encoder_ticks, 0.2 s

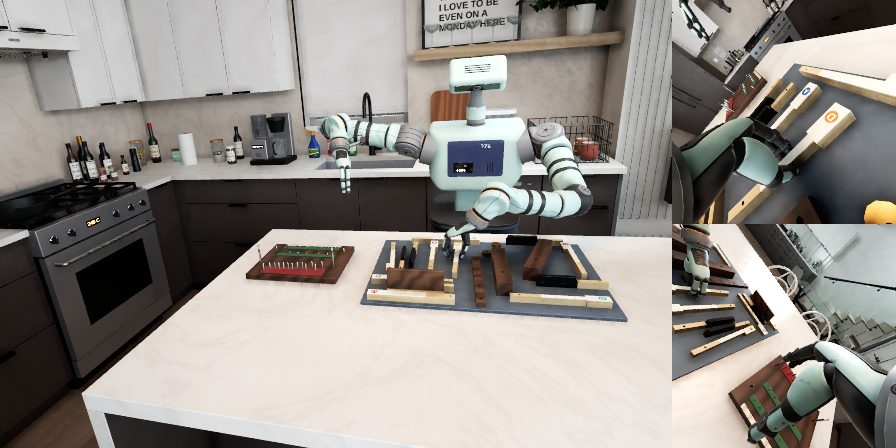R joints 135 119 -118 122 116 -70 33, 408 -392 1121, 0 0 -100, 97 25 0, 81, tips 13 -10 103, 20 89 104, 5 90 105. L joints 66 22 -47 82 103 -85 -7, 487 -53 933, 0 0 -100, 0 100 0, 8, tips 13 -29 104, 20 -49 105, 5 -50 105. Torso joints 261. Base. Camera 1670 -35 1450, -90 -29 -33, -28 96 -8
3580,3405,710,3437,3367,1252,2420,81,13,-10,103,20,89,104,5,90,105,2796,2303,1509,2976,3217,1076,1971,8,13,-29,104,20,-49,105,5,-50,105,261,0,0,2048

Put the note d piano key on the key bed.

3580,3405,710,3438,3367,1252,2420,81,12,-10,103,20,89,104,6,90,105,2796,2303,1509,2977,3217,1076,1971,0,14,-39,101,19,-43,103,5,-45,103,261,0,0,2048
